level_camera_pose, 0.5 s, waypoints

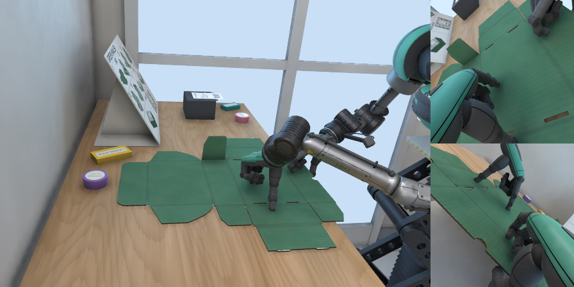R 270 463 858, -35 91 -20, -79 -40 -46, 30, tips 16 16 107, 16 78 107, 6 44 75, -10 40 66, -21 39 60. L 148 441 725, -2 100 1, 30 1 -95, 72, tips 15 13 123, 15 -104 124, 6 -44 74, -10 -40 66, -21 -39 60. Base. Camera 454, 3 41 91, 100 -8 0
R567616464465591480421460454030t500500500i500500500m500500500r500500500l500500500 L537610431498600501530501405072t500500500i500500500m500500500r500500500l500500500 B500500500

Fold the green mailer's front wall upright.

R560604464465592480421460453030t500499499 L537616431500600500529500404058t498487503i502513503
